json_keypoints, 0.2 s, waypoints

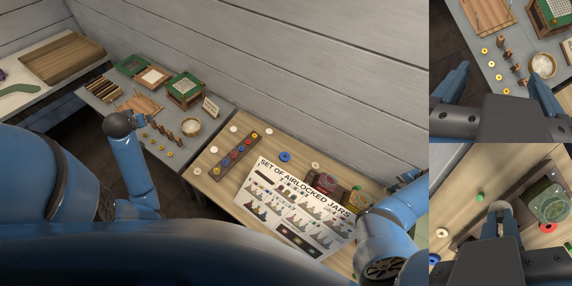R 458 -650 175, 4 -6 -100, -82 -57 0, 13. L 448 429 316, 58 33 -74, 50 -87 0, 94. Base. Camera 96 19 887, 49 12 -86, 24 -97 0
{"right": {"points": [453.8, -643.4, 295.2, 471.6, -640.8, 175.4, 445.0, -659.4, 175.5]}, "left": {"points": [378.5, 389.6, 405.3, 476.4, 379.9, 316.0, 419.7, 478.8, 315.9]}, "base": [0.0, 0.0, 0.000]}

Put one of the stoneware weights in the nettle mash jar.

{"right": {"points": [431.8, -654.0, 297.4, 448.2, -652.2, 177.6, 424.7, -668.8, 177.6]}, "left": {"points": [378.7, 388.1, 407.4, 475.3, 377.7, 316.9, 419.1, 476.9, 317.2]}, "base": [-0.1, -0.4, 0.000]}
